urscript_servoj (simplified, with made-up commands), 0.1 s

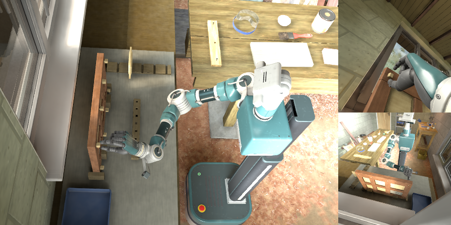R joints 53 9 -69 87 -74 -67 95, 669 97 311, 100 -2 0, 0 -1 100, 20, tips 15 23 124, 15 72 125, 6 44 74, -10 40 66, -21 39 60. Torso joints 679. Base. Camera 559 686 1615, -10 -49 -86, -99 3 10
servoj([0.9330, 0.1584, -1.1980, 1.5238, -1.2831, -1.1746, 1.6555])
rq_move(201)
set_thumb([0.015, 0.023, 0.124])
set_index([0.015, 0.072, 0.125])
set_middle([0.006, 0.044, 0.074])
set_ring([-0.010, 0.040, 0.066])
set_little([-0.021, 0.039, 0.060])
set_torso([0.679])
set_base([0.000, 0.000, 0.0000])

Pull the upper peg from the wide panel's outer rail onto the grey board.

servoj([0.9434, 0.1479, -1.1938, 1.4807, -1.2893, -1.1624, 1.6834])
rq_move(214)
set_thumb([0.015, 0.027, 0.124])
set_index([0.015, 0.068, 0.125])
set_ring([-0.010, 0.040, 0.065])
set_little([-0.021, 0.039, 0.059])
